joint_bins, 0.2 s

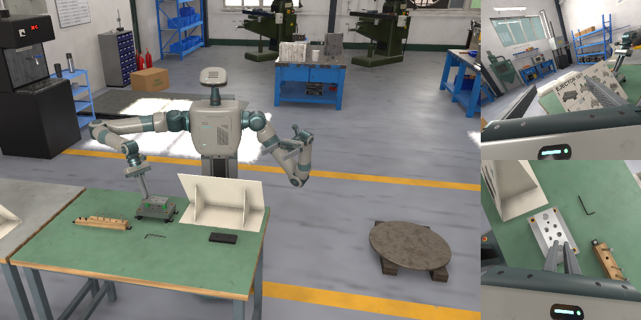R joints 74 81 -77 133 83 -65 6, 478 -339 969, 29 30 -91, 72 -70 0, 14. L joints 6 34 46 142 -80 77 -18, 442 317 1184, 71 -70 -7, -71 -70 -13, 128. Torso joints 715. Base. Camera 2177 190 2002, -90 -2 -44, -2 100 -1

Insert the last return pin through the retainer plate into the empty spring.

128 128 128 128 128 128 128 62 128 128 128 128 128 128 128 255 128 128 128 128
